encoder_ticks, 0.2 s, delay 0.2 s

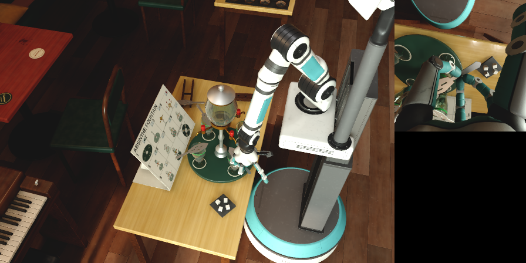R joints -48 27 138 -11 15 13, 293 241 144, 3 -4 -100, 71 70 0, 8, tips 0 -11 132, 112 -36 129, 7 10 132, -7 10 132, -112 -36 129. Torso joints 773. Base. Camera 169 1205 1609, 20 -59 -78, -96 -27 -5
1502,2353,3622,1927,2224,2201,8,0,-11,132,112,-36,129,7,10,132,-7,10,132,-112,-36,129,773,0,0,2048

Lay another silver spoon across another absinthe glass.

1511,2372,3614,1920,2214,2217,0,0,-9,129,112,-36,129,6,8,130,-6,8,130,-112,-36,129,773,0,0,2048
